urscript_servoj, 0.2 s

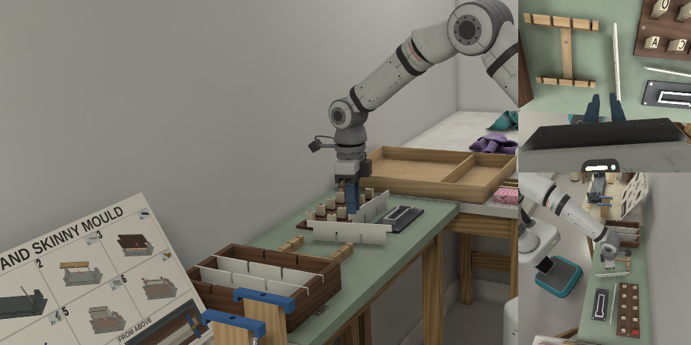R joints -9 36 90 0 54 -22, 639 93 103, 0 0 -100, 51 -86 0, 18. Torso joints 506. Camera -549 1188 662, 79 -55 -27, -59 -80 -8
servoj([-0.1587, 0.6322, 1.5746, 0.0011, 0.9395, -0.3763])
rq_move(213)
set_torso([0.506])

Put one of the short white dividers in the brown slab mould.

servoj([-0.1111, 0.6406, 1.5758, 0.0004, 0.9302, -0.4321])
